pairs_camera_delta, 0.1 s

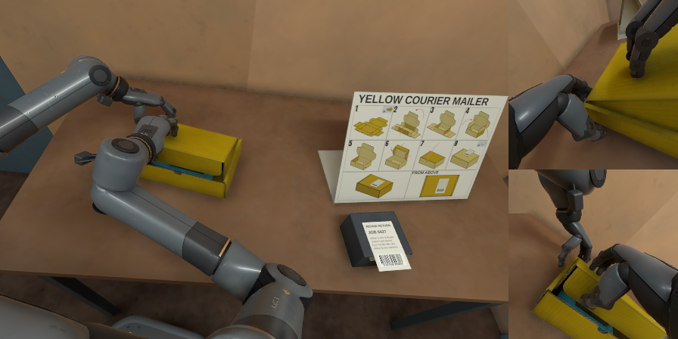R -238 -64 690, -6 25 97, 17 -95 26, 53, tips 17 12 124, 27 81 125, 6 81 124, -16 81 121. L -276 -119 808, 9 75 66, -83 42 -36, 59, tips 17 -9 123, 27 -85 125, 6 -84 125, -16 -85 121. Base. Camera 654, 11 -59 -80

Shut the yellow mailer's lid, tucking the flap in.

R: position x=-2 y=+9 z=+7 rotation rx=+5.5 ry=+1.1 rz=-0.1 grip=-16 thumb thumb_x=+0 thumb_y=+7 thumb_z=+0 index index_x=+0 index_y=-1 index_z=+0 middle middle_x=+0 middle_y=+0 middle_z=+0 ring ring_x=+0 ring_y=+0 ring_z=+0 | L: position x=+0 y=+0 z=+0 rotation rx=-0.1 ry=+0.1 rz=+0.1 grip=-2 thumb thumb_x=+0 thumb_y=+0 thumb_z=+0 index index_x=+0 index_y=+4 index_z=+0 middle middle_x=+0 middle_y=+0 middle_z=+0 ring ring_x=+0 ring_y=+0 ring_z=+0 | base forward=+0 left=+0 turn_left=+0.0
